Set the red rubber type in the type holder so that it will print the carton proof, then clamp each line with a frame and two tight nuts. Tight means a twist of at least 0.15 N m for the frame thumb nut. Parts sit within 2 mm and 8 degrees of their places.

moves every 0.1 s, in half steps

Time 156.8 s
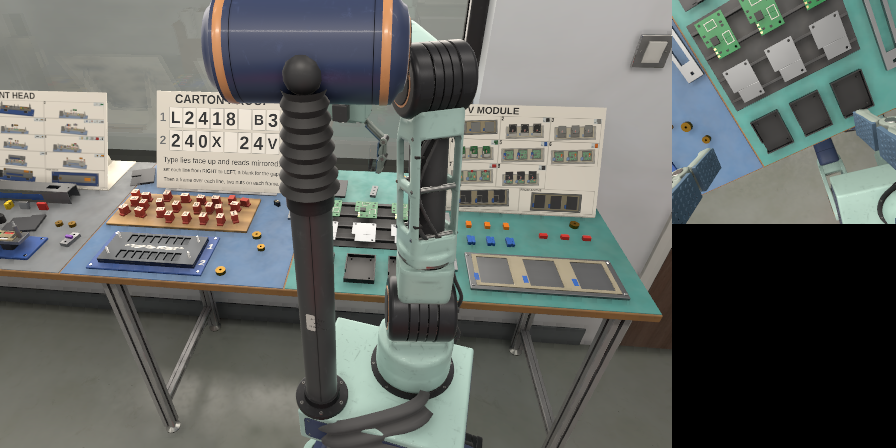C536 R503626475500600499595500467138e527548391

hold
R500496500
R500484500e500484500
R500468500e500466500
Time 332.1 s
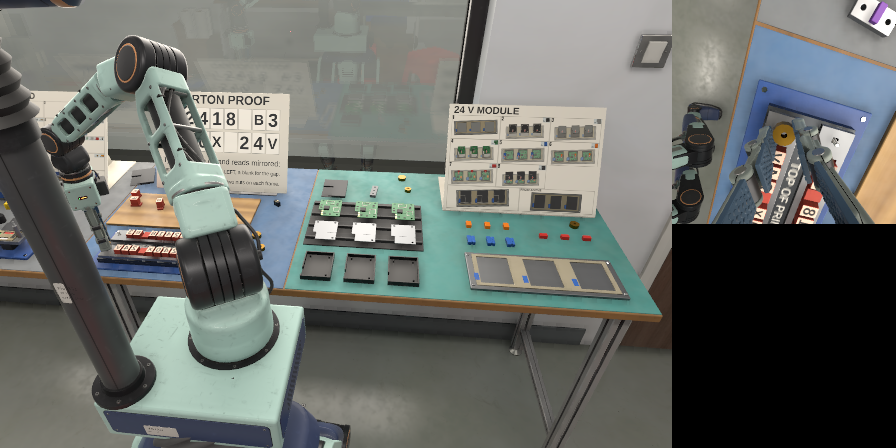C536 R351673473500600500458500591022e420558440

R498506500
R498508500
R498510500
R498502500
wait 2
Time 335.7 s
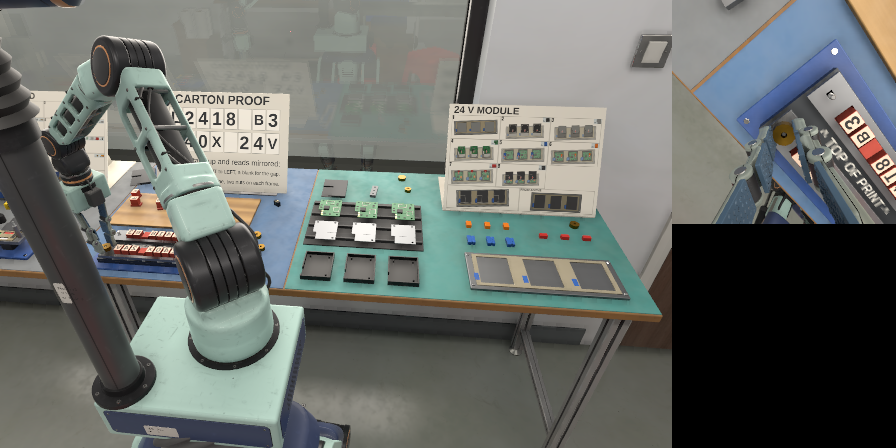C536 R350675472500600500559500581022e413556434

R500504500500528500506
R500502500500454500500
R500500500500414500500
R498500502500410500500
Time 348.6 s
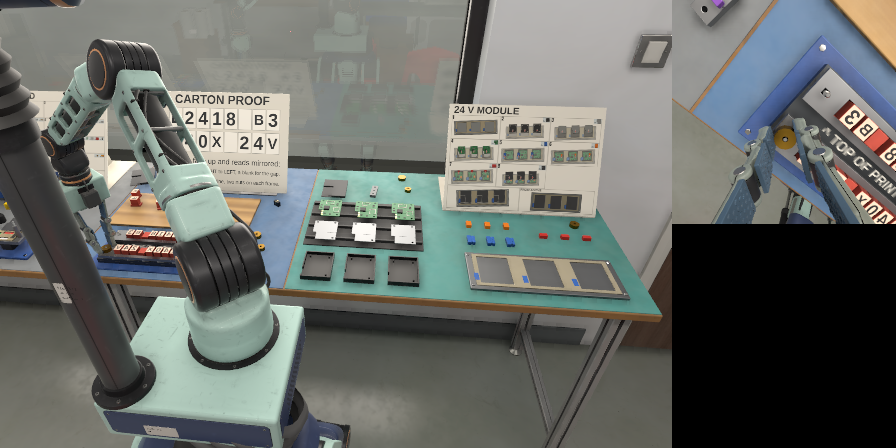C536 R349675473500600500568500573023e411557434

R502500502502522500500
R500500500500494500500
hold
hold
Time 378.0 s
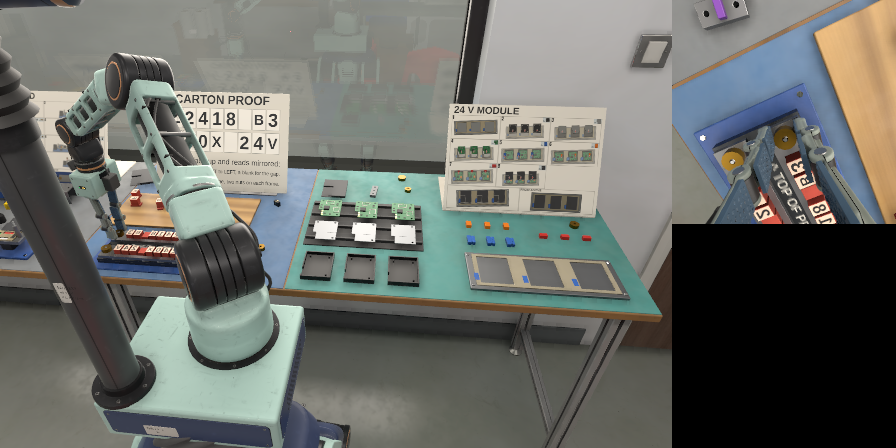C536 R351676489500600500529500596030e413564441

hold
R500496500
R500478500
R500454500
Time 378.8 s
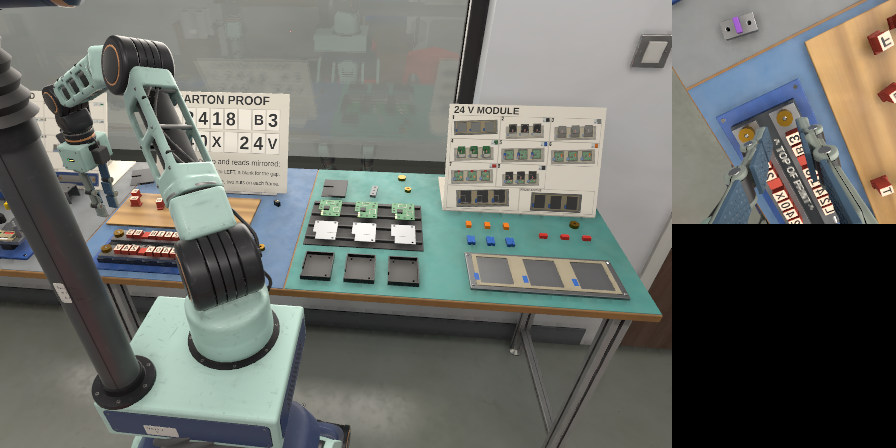C536 R351655489500600501530499595031e416556437

R500472500
hold
hold
hold
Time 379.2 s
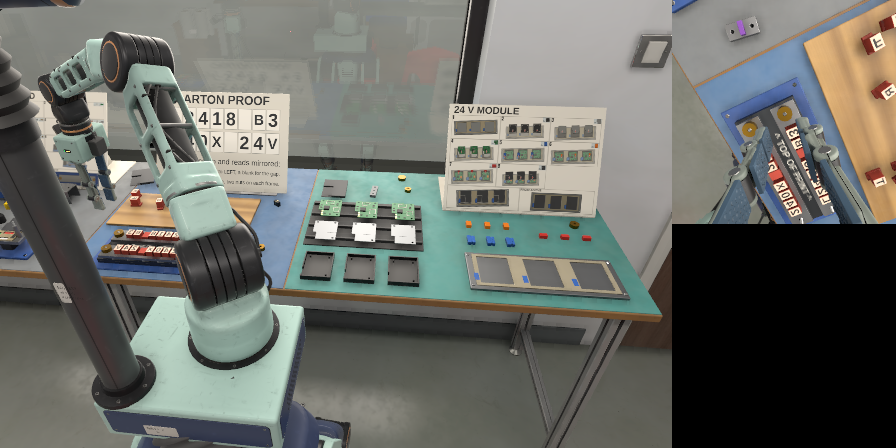C536 R351652489500600500530500595031e416555436

hold
B501498500
B502494500
R502500500 B503490500
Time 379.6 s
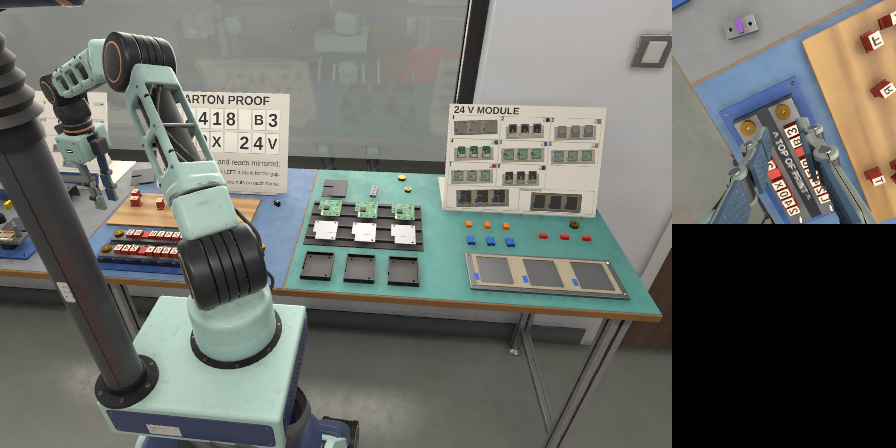C536 R353652489500600500530500595031e417555436

B505486500
B506482500
B508479500
B509476500
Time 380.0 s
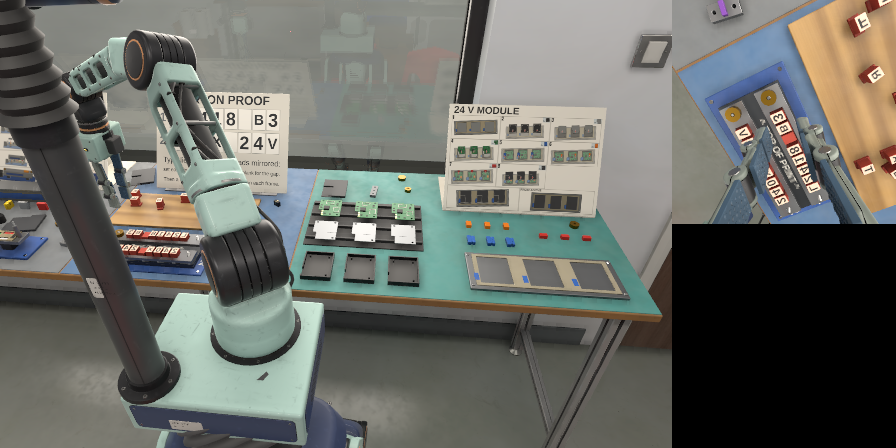C536 R361652491500600500530500595031e425555438

B510472500
B510469500
B511467500
B512466500
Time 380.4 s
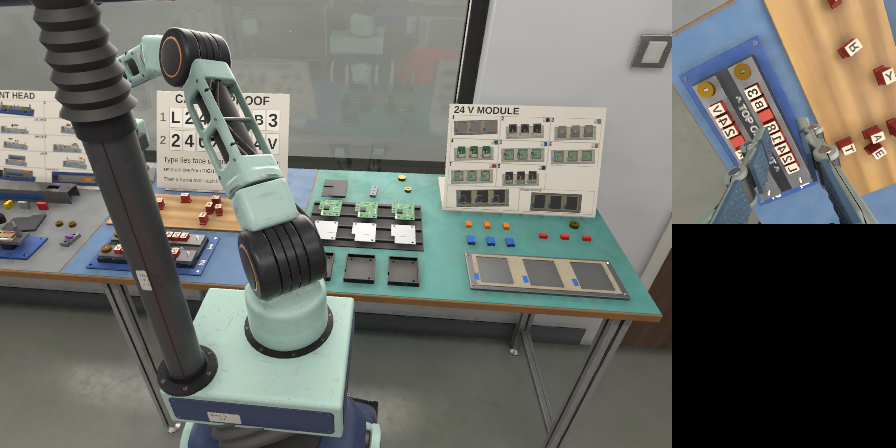C536 R376652494500600500530500595031e439555441

B513464500
B513463500
B513462500
B513462500
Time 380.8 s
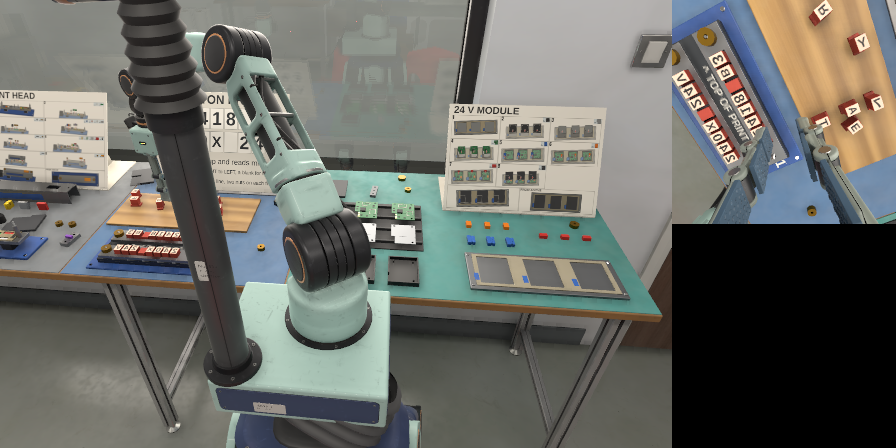C536 R392652497500600500530500595031e456555444

B514462500
B513463500
B513464500
B512466500
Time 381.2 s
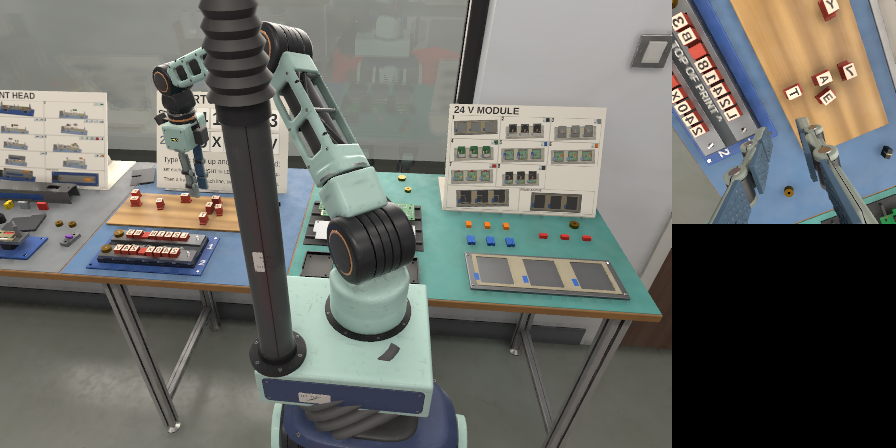C536 R407652501500600500530500595031e473555448

B511468500
B510471499
B510473499
B509476500
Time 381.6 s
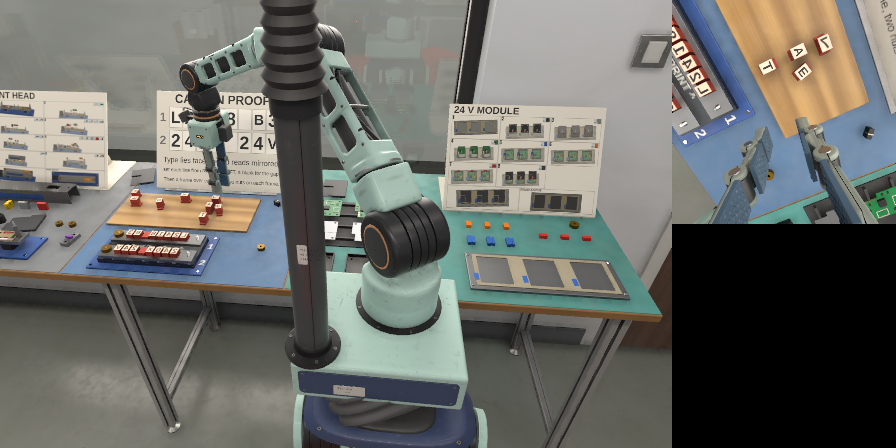C536 R423652504500600500530500595031e486555451

B507479501
B506483500
B504487500
B503491500
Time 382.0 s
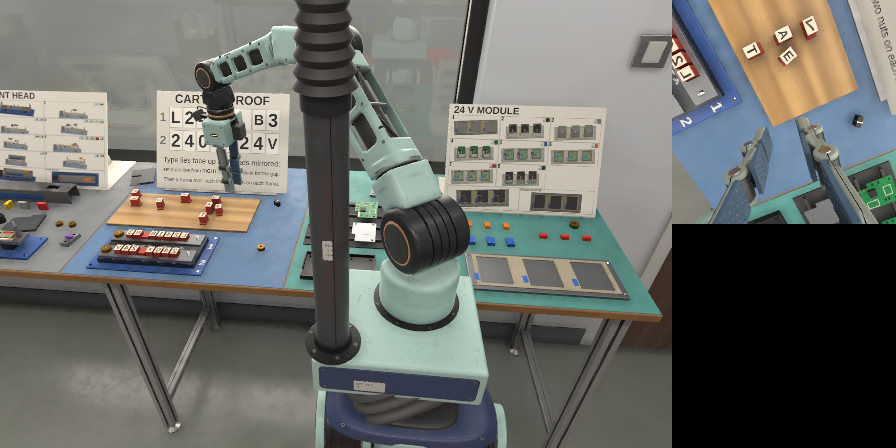C536 R430652506500600500530500595031e494555453

B502495500
hold
hold
hold
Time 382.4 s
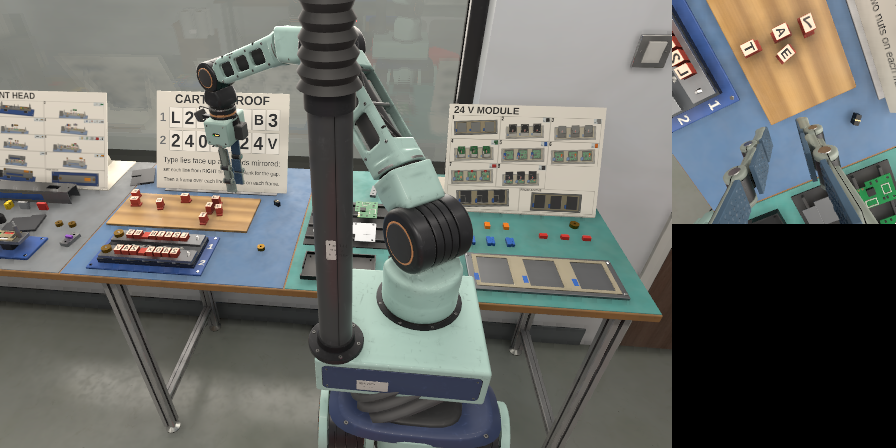C536 R430652506500600500530500595031e496555453

hold
hold
R516500500500506500504
R536500498500514502500
R571498498502524504500
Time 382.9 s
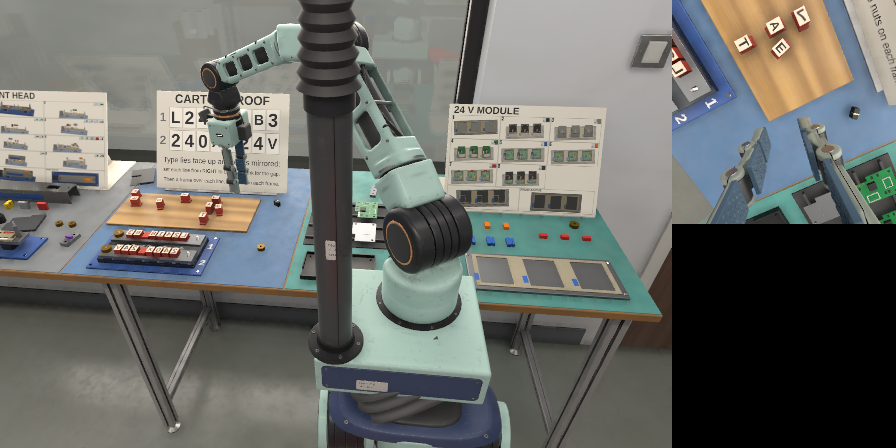C536 R434652506500600500535500594035e498552452

R597498499503534506500
R615500499503540506500
R621500498501542506500
R623500498502544504500
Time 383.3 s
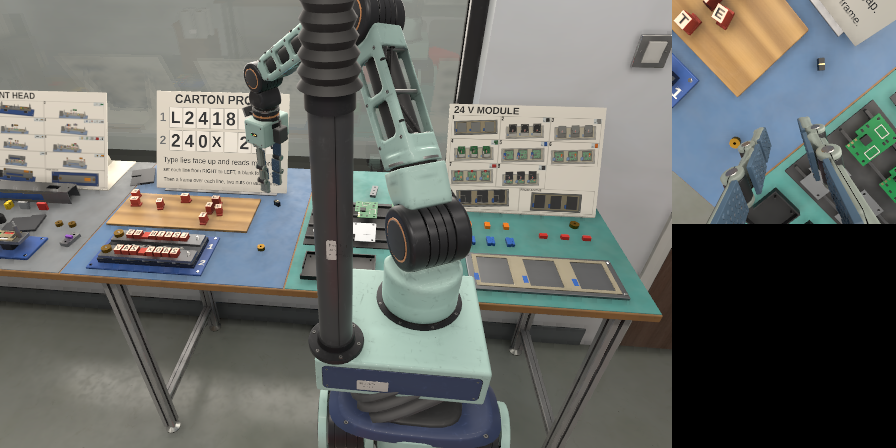C536 R458652505495600504560500580035e513540445

R623500498504544504500
R623500496504544502500
R623498498504544502500
R623500498504544502500
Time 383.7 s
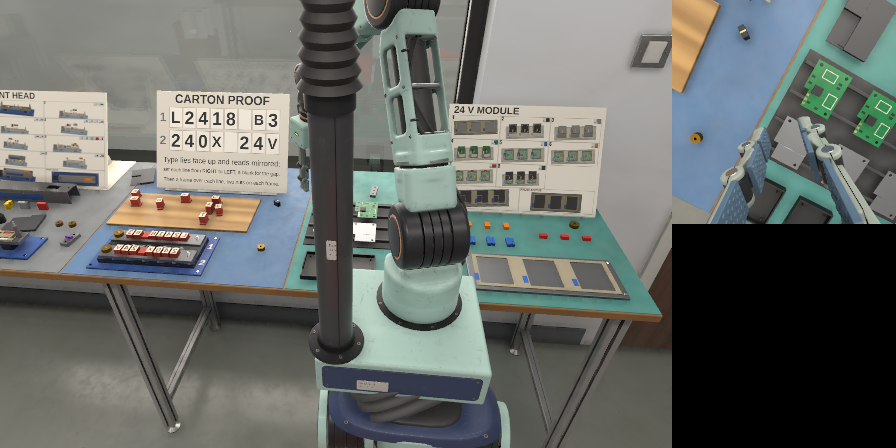C536 R484652505494599509583500556035e524531435

R623500498504542502500
R623500498504542502500
R623500498506544501500
R623500498506544501500
